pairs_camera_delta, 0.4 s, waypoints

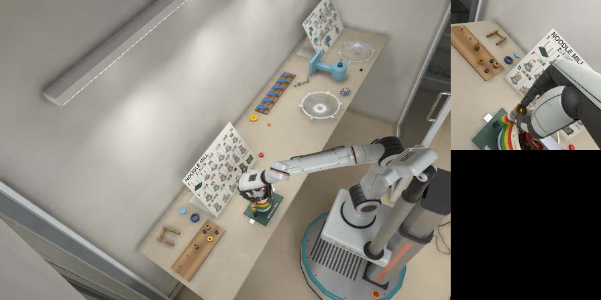R 125 228 1474, 16 59 79, -94 -17 31, 8, tips 21 45 176, 22 85 178, 9 62 92, -14 58 82, -31 58 74. Base. Camera 1527, -16 -58 -80

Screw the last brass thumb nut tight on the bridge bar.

position x=+0 y=-1 z=+0 rotation rx=+2.9 ry=+9.2 rz=+12.9 grip=-8 thumb thumb_x=+3 thumb_y=+27 thumb_z=-9 index index_x=+4 index_y=-27 index_z=-10 middle middle_x=+0 middle_y=+1 middle_z=-3 ring ring_x=-1 ring_y=+2 ring_z=-2 little little_x=+0 little_y=+0 little_z=-1 | base forward=+0 left=+0 turn_left=+0.0
